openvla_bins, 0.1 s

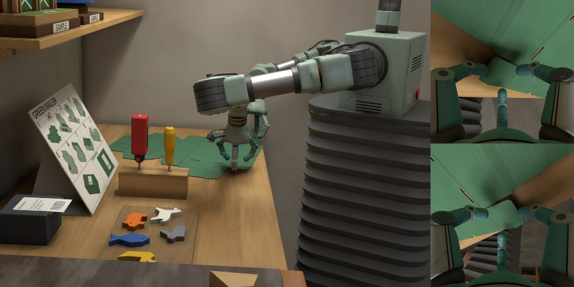R 140 -22 2138, -12 99 0, 96 12 24, 54, tips 0 -34 135, 32 18 136, -30 17 135. L 68 62 1831, -1 85 53, -79 -33 52, 54, tips 0 34 135, 31 -18 135, -30 -17 135. Base. Camera 1438, 5 -96 -27

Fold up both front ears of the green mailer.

133 130 120 128 135 130 70 128 128 128 127 127 128 128 128 128 124 129 123 128 135 130 69 128 128 128 127 129 128 128 128 128 128 128 128
